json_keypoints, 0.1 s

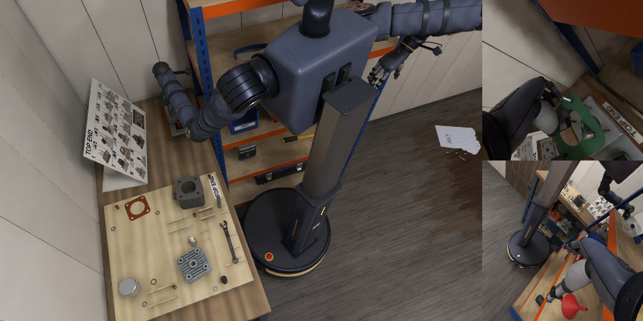R 17 -466 242, 0 0 -100, 13 99 0, 96, tips 15 -12 123, 21 106 124, 4 106 125, -13 107 122, -28 104 102. L 641 220 149, 5 7 -100, -89 46 -1, 8, tips 18 -30 107, 18 -61 108, 6 -45 64, -11 -43 56, -22 -42 51. Base. Camera -422 566 1135, 46 -31 -83, -60 -80 -4
{"right": {"points": [17.2, -466.5, 362.4, 9.4, -523.6, 242.3, 24.6, -408.6, 242.6], "thumb": [15.0, -12.0, 123.1], "index": [21.1, 105.7, 124.2], "middle": [4.0, 106.2, 125.3], "ring": [-12.5, 106.7, 121.6], "little": [-28.1, 104.4, 102.2]}, "left": {"points": [635.9, 211.8, 268.1, 629.1, 226.8, 148.4, 653.8, 214.0, 148.6], "thumb": [17.5, -30.3, 106.9], "index": [17.9, -61.5, 107.8], "middle": [6.3, -44.8, 63.5], "ring": [-10.6, -43.2, 56.3], "little": [-21.8, -41.9, 51.2]}, "base": [0.0, 0.0, 0.000]}

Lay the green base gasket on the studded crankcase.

{"right": {"points": [16.9, -466.8, 362.3, 9.1, -523.9, 242.2, 24.3, -408.9, 242.5], "thumb": [14.9, -11.9, 123.1], "index": [21.1, 105.6, 124.3], "middle": [3.9, 106.2, 125.3]}, "left": {"points": [635.8, 210.6, 256.4, 632.8, 224.1, 136.7, 650.6, 214.9, 136.9], "thumb": [17.5, -33.4, 104.9], "index": [18.8, -56.1, 105.2], "middle": [6.3, -44.8, 63.6], "ring": [-10.7, -43.2, 55.9], "little": [-21.3, -41.9, 51.5]}, "base": [-0.1, 0.0, 0.000]}
